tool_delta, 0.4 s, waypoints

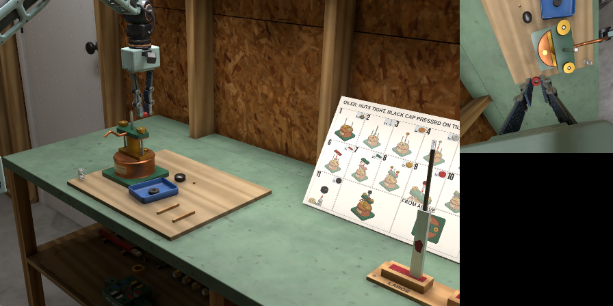R -257 464 1573, -1 100 1, -71 0 -71, 20. Base. Camera 650, 0 36 93, 100 0 0

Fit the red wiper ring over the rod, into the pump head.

R540562445499500500480 B500500500
